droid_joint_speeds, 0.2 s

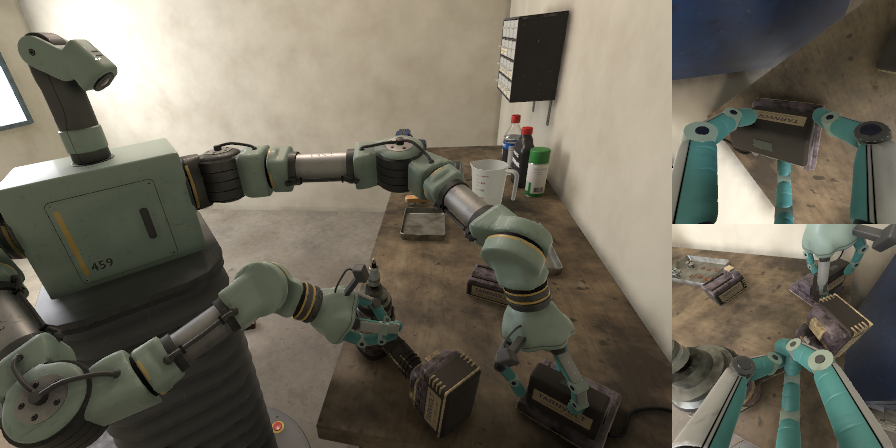R joints 66 -14 -84 89 -163 64 -32, 419 360 136, 31 76 -57, 63 -61 -48, 2, tips 0 -1 144, 11 -9 146, 9 6 139. L joints 92 58 -107 68 -111 69 -143, 614 519 83, 33 8 -94, -68 -67 -30, 72, tips 0 45 147, 38 -22 147, -37 -22 146. Torso joints 424. Camera 803 83 596, -79 40 -45, 50 86 -11

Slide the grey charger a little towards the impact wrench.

[0.00, 0.00, 0.00, 0.00, 0.00, 0.00, 0.00, 1.00, 0.000, 0.000, 0.000, 0.000, 0.000, 0.000, 0.000, 0.005, -0.001, -0.07, -0.05, 0.02, -0.10, 0.04, -0.06, -0.04, 0.48, 0.000, 0.000, 0.000, 0.000, 0.000, 0.000, 0.000, 0.000, 0.000, 0.000]
